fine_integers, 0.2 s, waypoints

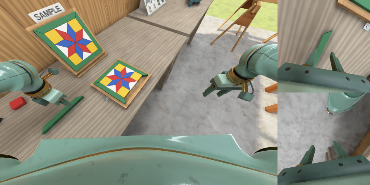R 341 -363 88, -1 0 -100, 2 100 0, 60. L 319 351 65, 0 0 -100, -41 -91 0, 43. Base. Camera 140 -1 483, 48 -1 -88, -2 -100 0
34126,-36342,8767,-319,-31308,48,5981,31927,35124,6468,-30725,6548,33,4344,0,0,0

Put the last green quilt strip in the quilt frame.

34142,-36350,8757,-317,-31305,62,5981,29526,38181,5632,-30231,8543,38,4344,-13,19,-4
